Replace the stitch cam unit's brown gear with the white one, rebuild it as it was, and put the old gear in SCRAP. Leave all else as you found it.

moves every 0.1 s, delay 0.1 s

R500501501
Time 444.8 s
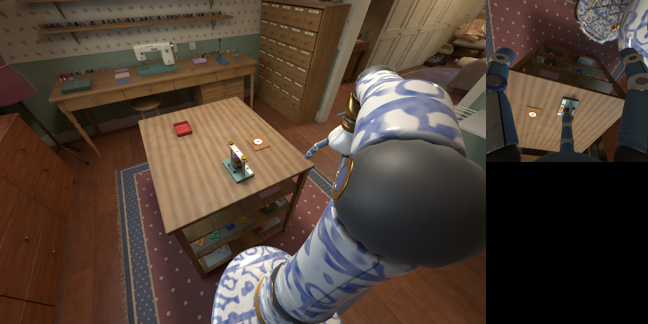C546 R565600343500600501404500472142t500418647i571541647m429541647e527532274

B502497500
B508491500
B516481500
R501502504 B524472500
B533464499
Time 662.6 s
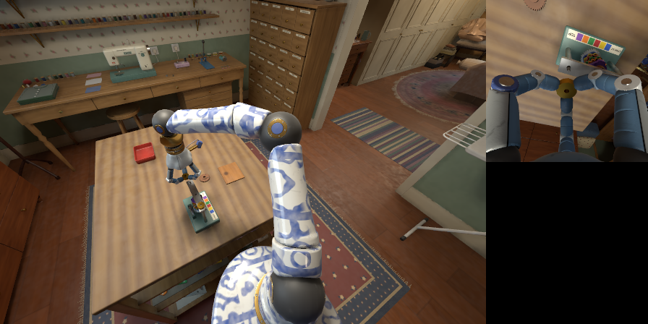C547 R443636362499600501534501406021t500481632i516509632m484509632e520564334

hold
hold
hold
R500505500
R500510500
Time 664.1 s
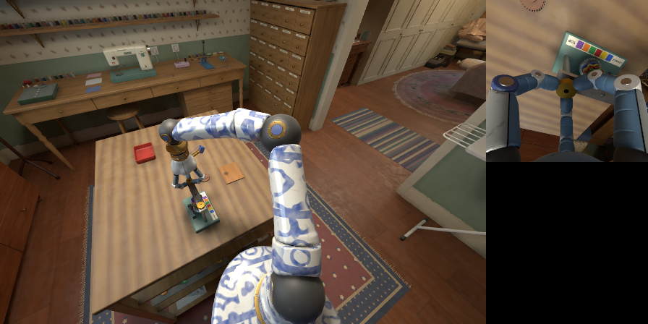C547 R444645362500600501537501407021t500480632i516508631m484508631e520567336

R500501500500549501500
R501501500500560500500
R501501500500561500500
R501501500500561500500
R501501500500561500500m512493492e491488488
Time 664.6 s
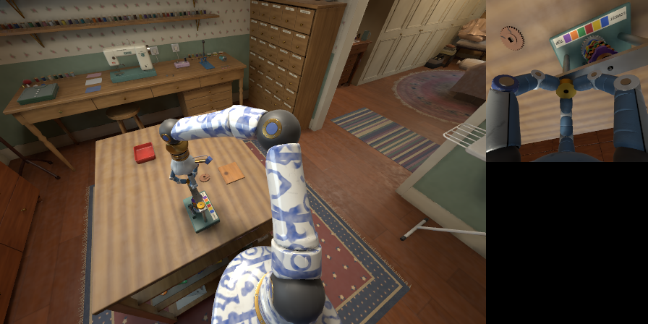C547 R444645362499600501452500412021t500481632i516508631m484508631e517561332

R501501500500561500500
R501501500500561500500
R501501500500560500500
R501501500500560500500
R501501499500561500500e491491488
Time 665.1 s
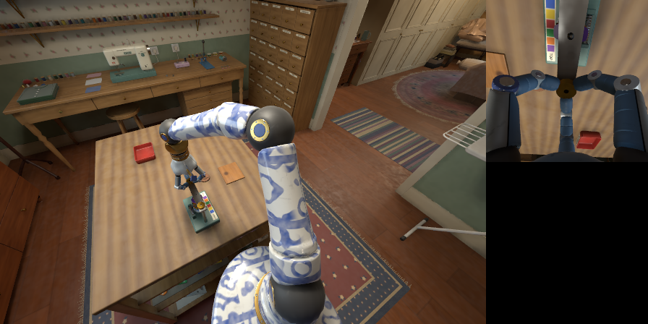C547 R444645362499600500401499514021t500481632i516509631m484508631e510555324

R501501499500561500500
R501501499500561500500
R501501499500561500500
R501500499500561500500
R501500499500560500500
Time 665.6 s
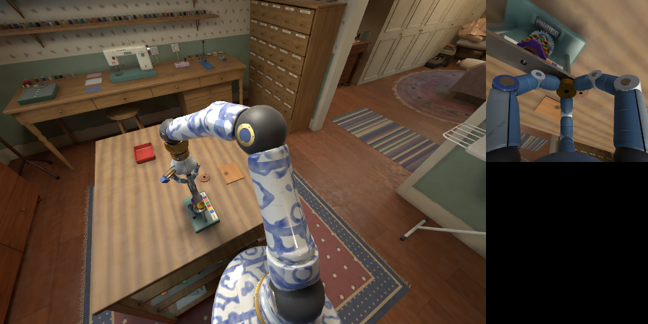C547 R444645363499600500458499591021t500481632i516509631m484508631e506552319

R501500499500560500500i489492492e492496490
R500500498501560500500
R500500498501561500500
R500500498500561500500
R500500499500561500500
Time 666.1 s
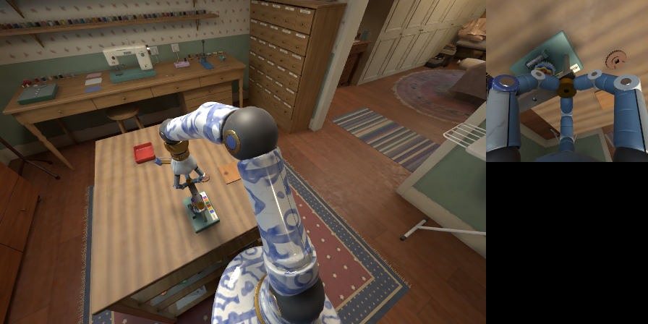C547 R444644363499600501562500579021t500481632i516508632m484509631e501549313

R500500499500560500500
R500500499500560500500e493498492
R500500499500560500500t500506496i491495494m508494494
R500500499500561500500t500502499i497498498m503498498
R500500499500557499500t500499500i501500500m500501500
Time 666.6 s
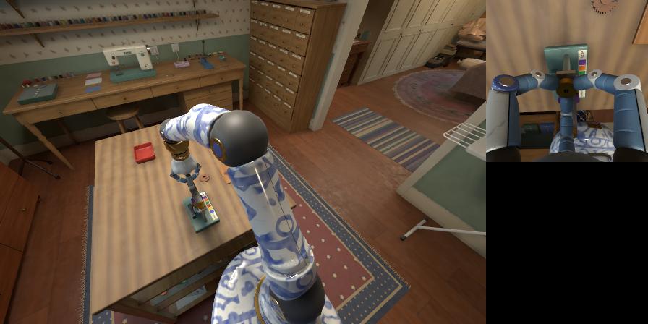C547 R444644362499600500598501481021t500480632i516508632m484508632e496549309

R500500500500537499500t500499500i501501500m499501500
Rt500498500i501501500m498501500
R500501500t500498500i501501500m498500500
Rt500497499i502502499m497501499
R500501500500500500500
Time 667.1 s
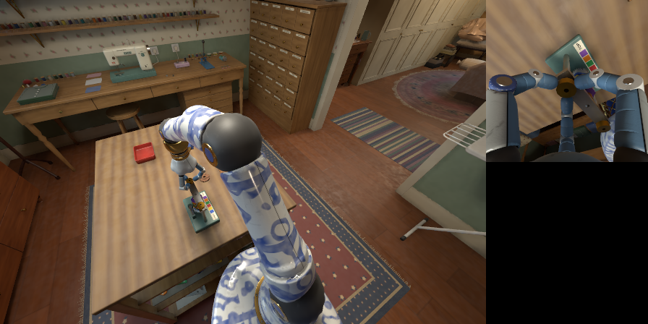C547 R444644362500600500581500441027t500478632i519509632m482510632e493549307

R500501500500496500500t500499500i501501500m498501500
R500501500500476500500i501501501
R500501499500453500500i501501501m499501501
R501501500500441500500
R501501500500440500500i500501500e513500509
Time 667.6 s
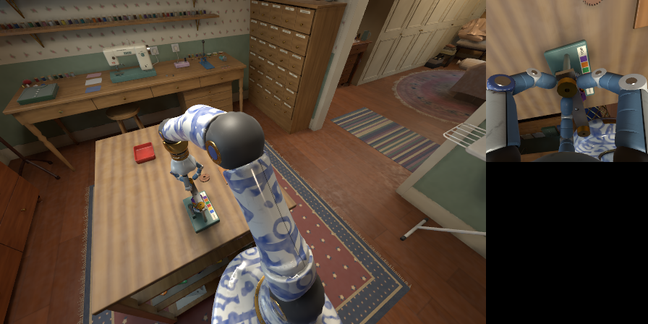C547 R444644362500600500598500482031t500476632i521511632m480511632e494549308

R500501500500439500500
R500501500499440500500
R500501500499439500500
R500501500499440500500
R500501500500440500500
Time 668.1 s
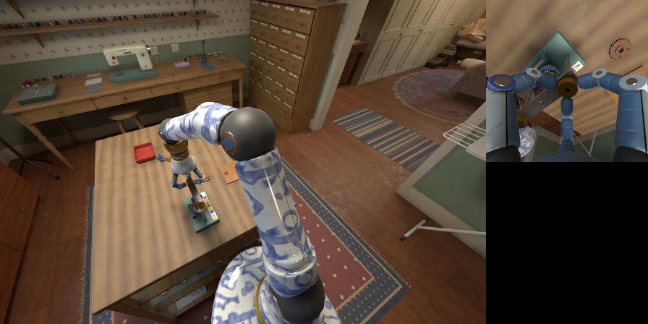C547 R444644362500600501551499586031t500476632i520512632m480512632e501550313

R500501500500440501500
R500501500499439500500e513504512
R501501501499439500500
R500502501500439500500
R500501500500440500500
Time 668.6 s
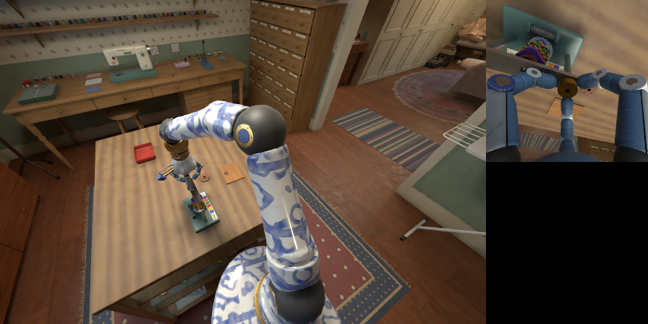C547 R444644362500600501457499590031t500476632i520512632m480512632e505551318

R500501499500439500500
R500501500499440500500
R500501500499440499500e512509514
R500502500500439500500
R500502500500439500500
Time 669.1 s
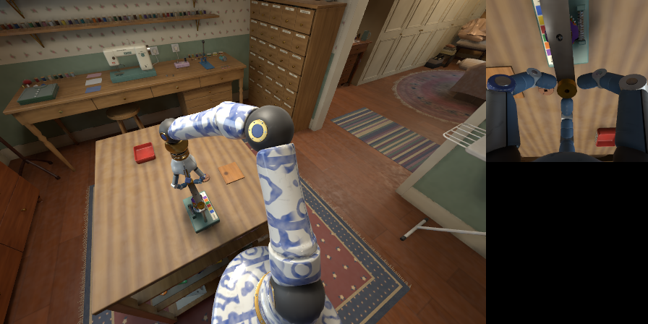C547 R444644362499600500400499491031t500476632i520512632m480512632e512556325

R500501500500440500500
R500501500500440500500
R501501500500439500500e511513513
R500501500500439500500
R500501500500440500500t500503500i498499500m502499500
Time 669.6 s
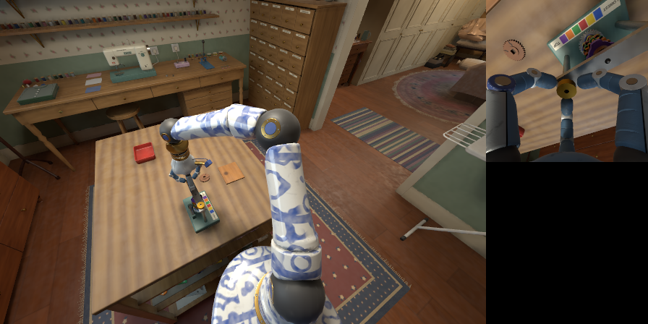C547 R444644362499600500453500412031t500476632i520512632m480512632e516560330

R500501500500440499500t500505500i496498500m504498500
R500501500500443499500e507514512
R500501500500463500500t500504500i496498500m504498500
Rt500498500i496498500m499500500
R500501499500498500500t500502498i496497497m505497497
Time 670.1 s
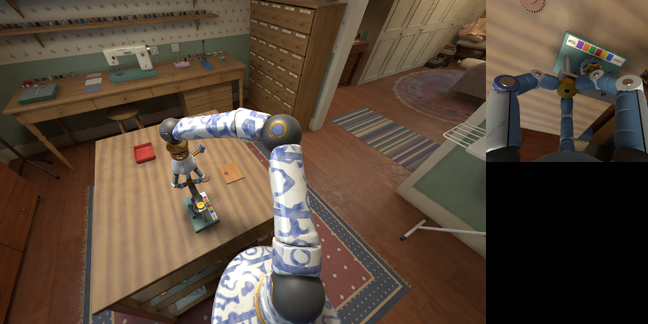C547 R444644362500600500537501407024t500480633i517510633m482510633e520567336

Rt500506496i492495494m510495494
Ri492495494m510495494
R500501500500504500500m508495495
R500501500500525500500
R500501500500547500500
R500501500500558500500t500506497m508494495
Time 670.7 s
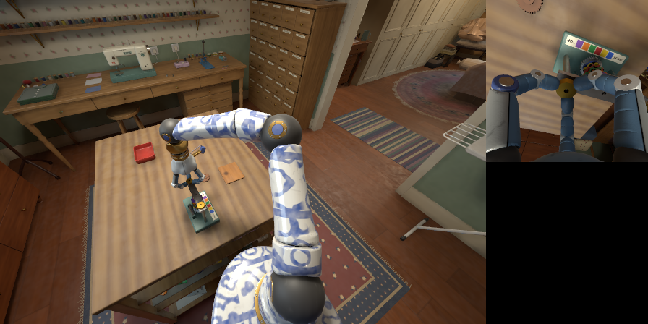C547 R444644362500600500524500403022t500480632i516509632m484510632e520566336

R500501500500561500500t500507496i490495494m509493494e492486488
R500501500500561500500t500508496i489494493m510493493
R500501500500560500500t500509495i488494492m511492492
R501501500501561500500
R501501500500561500500e491489487
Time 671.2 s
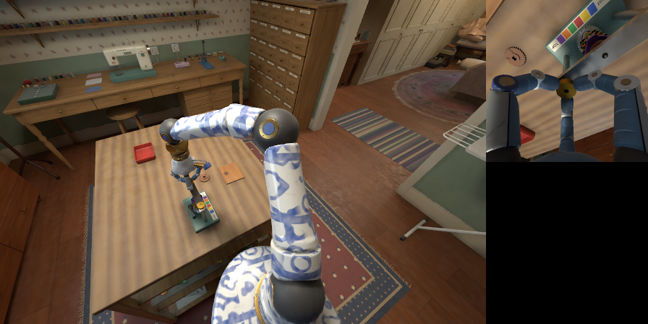C547 R444645362499600500426500432022t500481632i516509632m484510632e515559329

R501501500500561500500
R501501500500561500500
R501501500500560500500
R501501500500560500500
R501501500500561500500e491493489
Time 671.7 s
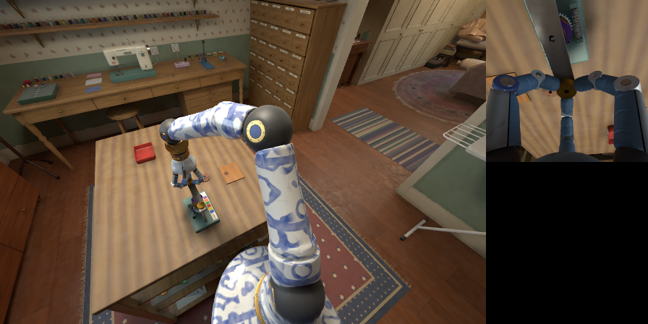C547 R444645362499600500406499535021t500481632i515510632m483510632e509554322

R501501500500560500500
R501501500500561500500i490492492
R501501499500561500500
R501501499500560500500
R501501499500560500500e493496490
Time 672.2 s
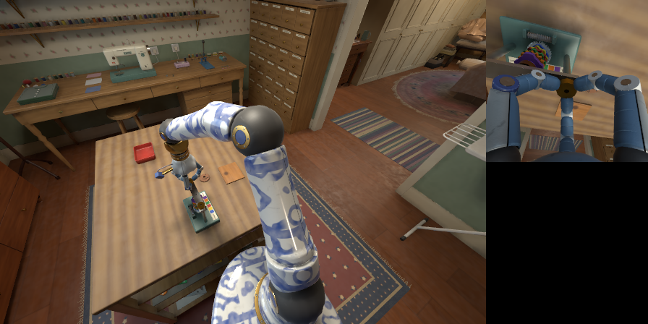C547 R444645363499600500490500599021t500481632i516509632m484510632e504551316

R501501499500560500500
R501501499500560500500
R501501499500560499500
R501501499500561499500
R500501499501561500500
